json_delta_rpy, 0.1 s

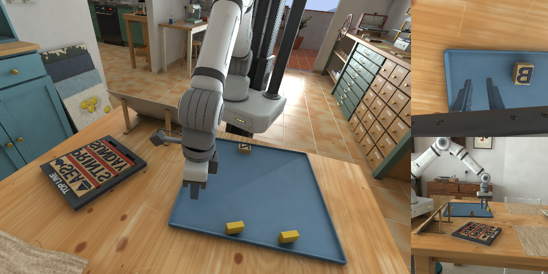R 609 208 68, 0 0 -100, -85 -53 0, 23. Base. Camera 865 386 460, -68 -43 -59, -58 81 8

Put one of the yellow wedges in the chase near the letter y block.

{"arm": {"position": {"x": 0.7, "y": 25.2, "z": -0.6}, "rotation": {"roll": 0.1, "pitch": 0.0, "yaw": 2.6}}}
